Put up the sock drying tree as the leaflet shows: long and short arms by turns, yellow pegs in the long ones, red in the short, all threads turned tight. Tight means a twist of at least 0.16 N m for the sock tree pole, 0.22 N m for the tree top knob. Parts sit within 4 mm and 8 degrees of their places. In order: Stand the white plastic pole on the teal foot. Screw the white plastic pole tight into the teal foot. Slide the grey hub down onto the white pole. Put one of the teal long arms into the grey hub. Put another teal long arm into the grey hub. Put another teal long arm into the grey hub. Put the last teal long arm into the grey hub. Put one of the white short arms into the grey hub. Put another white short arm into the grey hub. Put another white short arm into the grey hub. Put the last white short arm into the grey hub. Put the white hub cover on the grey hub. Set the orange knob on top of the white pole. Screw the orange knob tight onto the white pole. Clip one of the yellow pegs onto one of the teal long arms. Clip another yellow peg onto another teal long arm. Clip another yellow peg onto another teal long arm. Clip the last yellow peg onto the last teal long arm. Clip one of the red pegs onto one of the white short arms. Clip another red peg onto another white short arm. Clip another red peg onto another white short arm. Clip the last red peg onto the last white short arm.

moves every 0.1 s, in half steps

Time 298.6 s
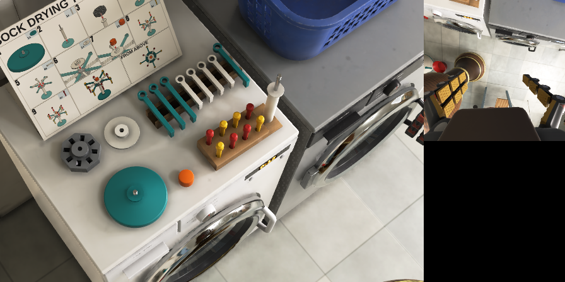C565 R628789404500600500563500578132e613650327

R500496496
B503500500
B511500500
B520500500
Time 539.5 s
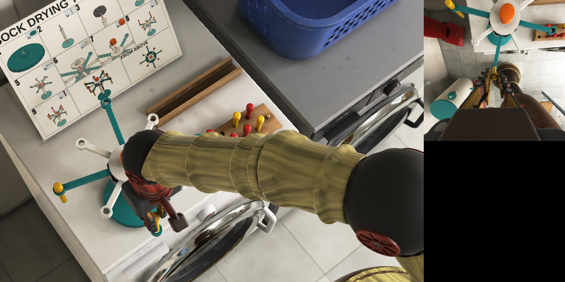C565 R488790348500600500581500559017e557653308

R502504500
hold
hold
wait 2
R504498500
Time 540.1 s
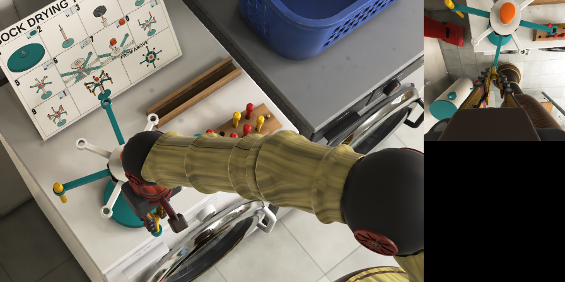C565 R487791348500600500581500559017e556653308

R506498500
hold
hold
hold
R504522500
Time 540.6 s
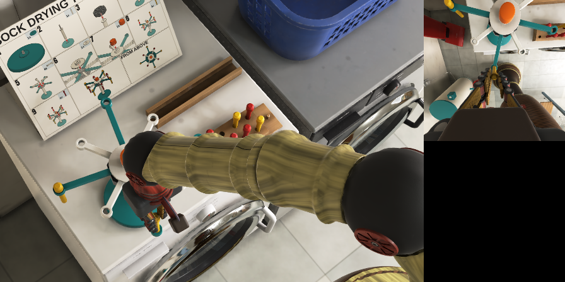C565 R488791348500600500581500559017e557653308

R504546498
R504566500
R502566500
R504552500
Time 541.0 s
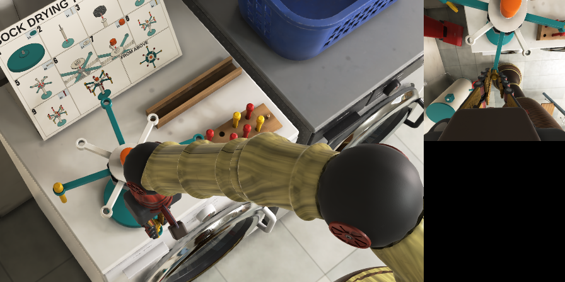C565 R488804348501600500581500559017e550659312

R504530498502500502511
R504510498
R506500498500500500500
hold
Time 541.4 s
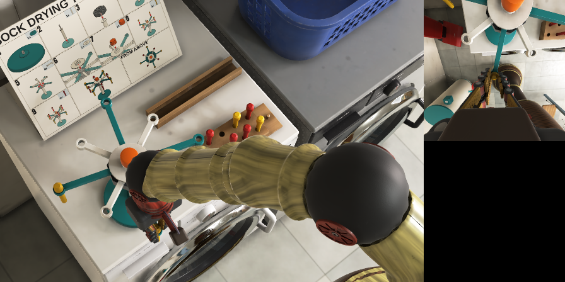C565 R488808348500600501581500559017e549660312

hold
hold
hold
hold
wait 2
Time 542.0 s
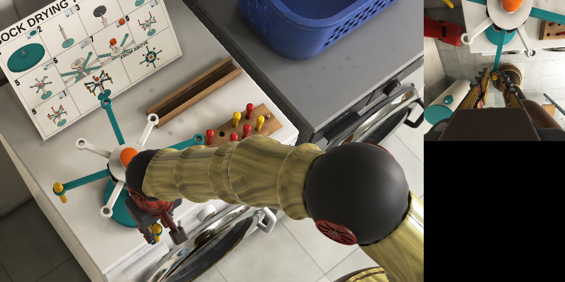C565 R488808348500600500581500559028e548660312

R502478500
R504458504
R515444521
R529448544
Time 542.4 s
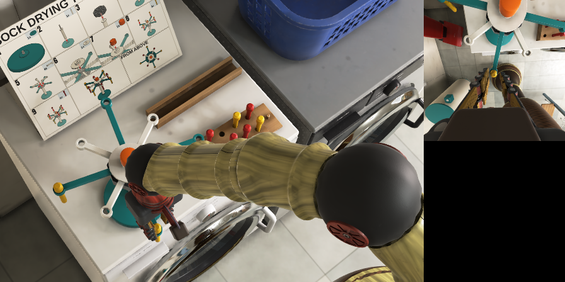C565 R489801349500600500581500559028e552657311

R543456575
R555470596
R562480611
R566490613
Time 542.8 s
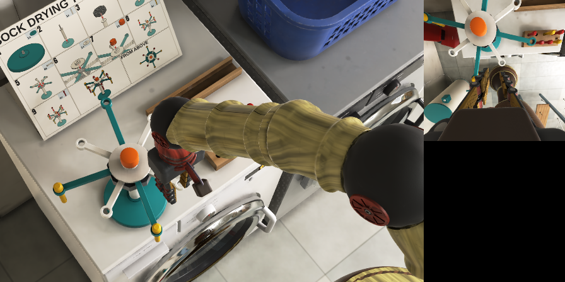C565 R499795368500600500581501559028e558655317

R566500611
R566512611
R564524609
R564536609
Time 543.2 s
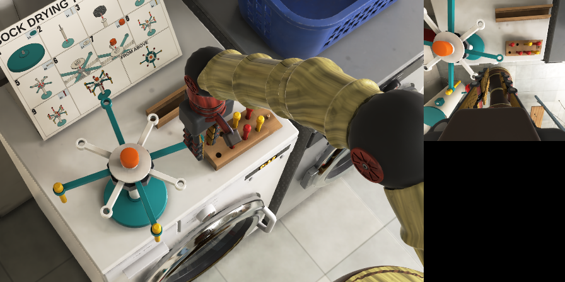C565 R510796388500600499581501559028e561659329

R563546605
R561554601
R557564596
R554572590
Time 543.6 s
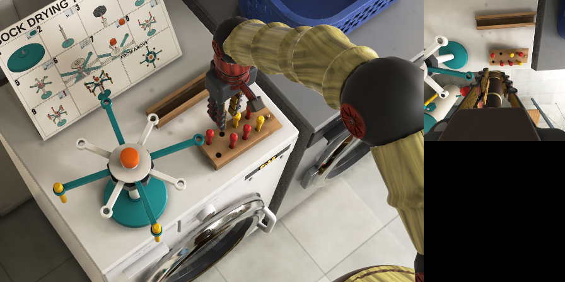C565 R524808413500600499581501559028e562669345

R546584580
R539592565
R527588542
R515572521
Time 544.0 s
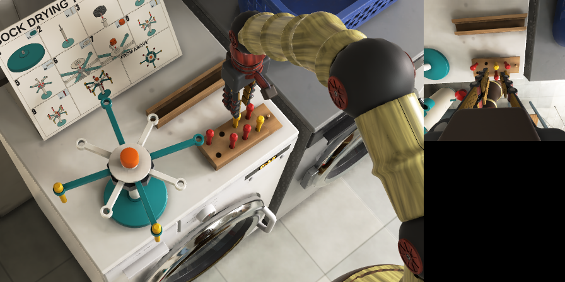C565 R532827427500600499581500559028e563683360

R504546504
R500526498
R498510496
R500504496
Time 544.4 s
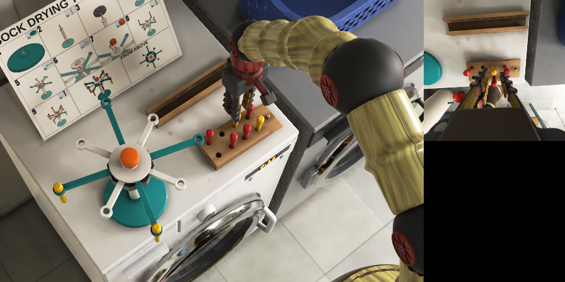C565 R533834428500600500581500559028e562688363

hold
hold
hold
hold
R498496494
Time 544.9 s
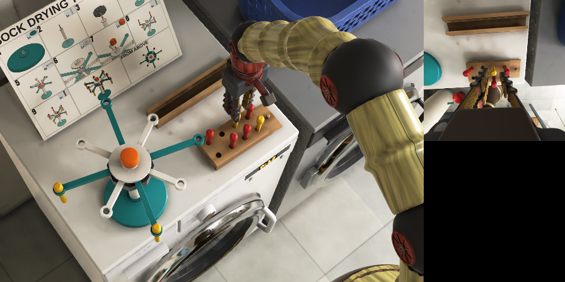C565 R533834429500600500581500559028e562688363

R496494494
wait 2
R500496496
hold
R500500496
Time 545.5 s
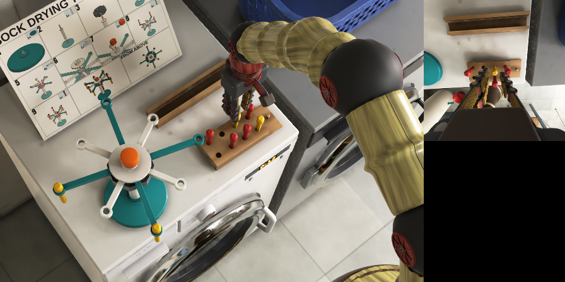C565 R532834428500600500581500559028e561688362

R500516496
R500532496
R502534496
R500524498500502502500
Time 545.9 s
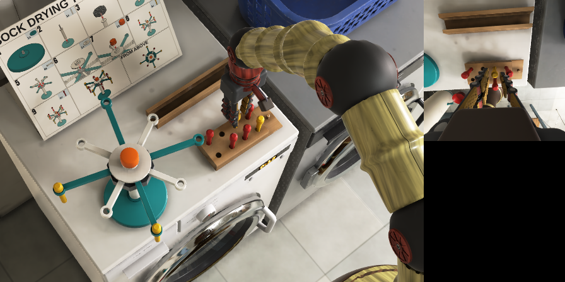C565 R532840428500600500581500559028e561691364

R500510498
hold
hold
R500496496500500500486
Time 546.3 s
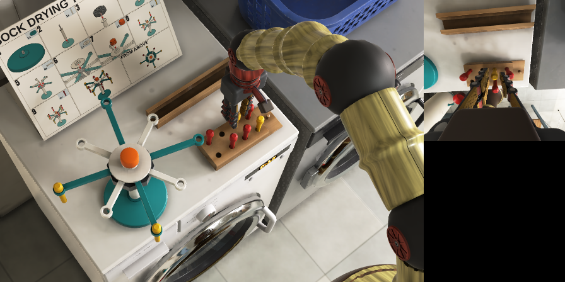C565 R532842428500600500581500558028e561693365

hold
hold
hold
hold
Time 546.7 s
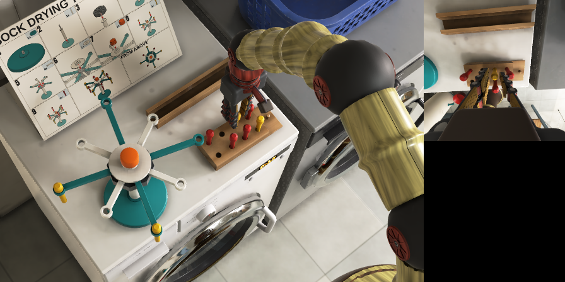C565 R532842428500600500581501558025e561693365

hold
hold
hold
hold
R502496498500500500495
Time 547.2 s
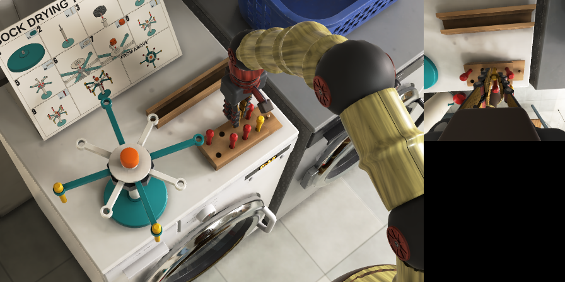C565 R532842428500600500581501558017e561693365

hold
hold
hold
hold
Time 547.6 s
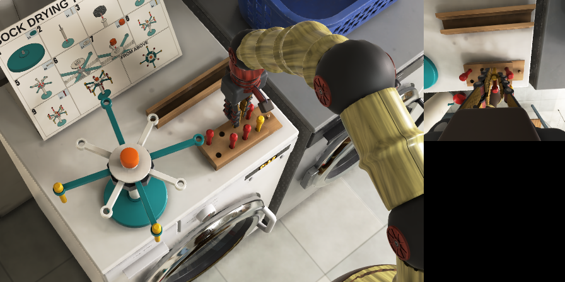C565 R532842428500600500581501558017e561693365

hold
hold
R500474496
R498450496
R494428498
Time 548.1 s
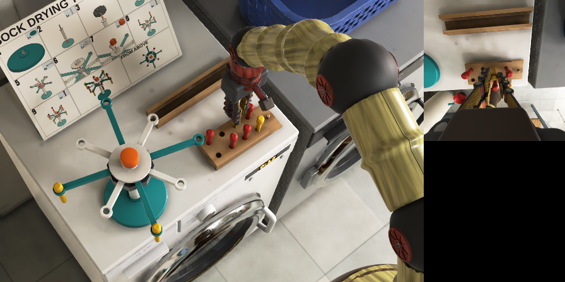C565 R532839428500600500581501558016e561689364

R486422495
R460420493
R432420491
R411422488500500498500
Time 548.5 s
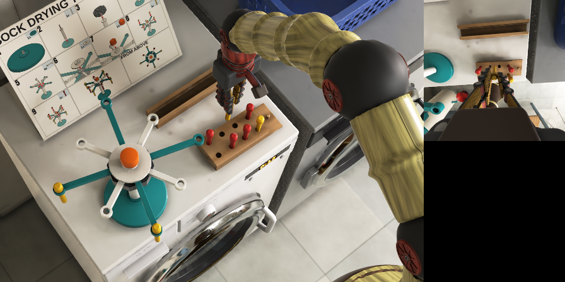C565 R525821427500600500581500558016e560681358

R399422487
R395426484
R393428484
R393428482
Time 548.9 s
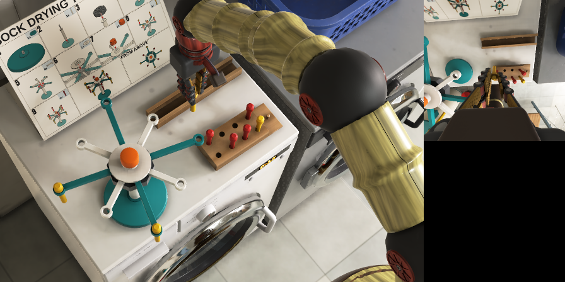C565 R503806424501600500581499558016e551677352

R393426484
R393428484
R391430484
R389434484
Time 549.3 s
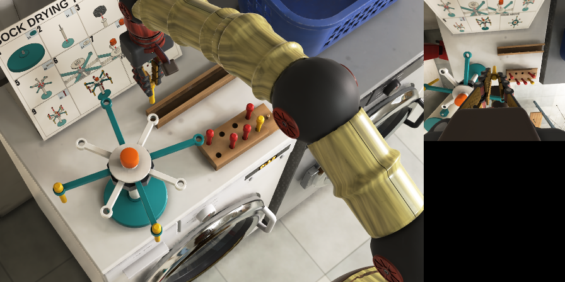C565 R480792421501600500581500558016e542678348

R393444484
R411468488
R432494491
R464512493
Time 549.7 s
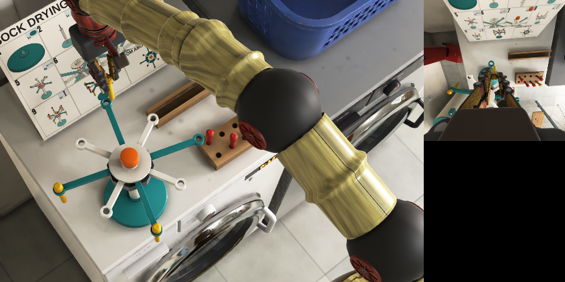C565 R460785419501600500581499558016e532684348

R488514497
R502508498
R506500498
hold
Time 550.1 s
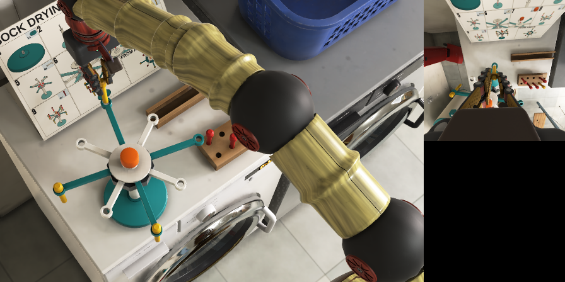C565 R459787418500600500581500558016e531685348

hold
hold
hold
R504496500
